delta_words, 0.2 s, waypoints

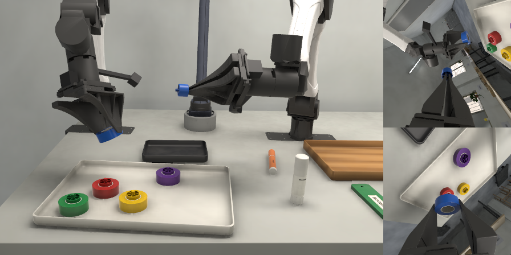R -165 241 707, 21 88 -42, 81 -40 -44, 51. L 7 156 712, -99 -6 -15, 7 69 -72, 4. Camera 1152, 1 31 95, 100 -2 0

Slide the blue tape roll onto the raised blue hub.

R right 27 up 26 away 2 tipaway 2 cw 4 tipright 17 close 10 L right 0 close 4
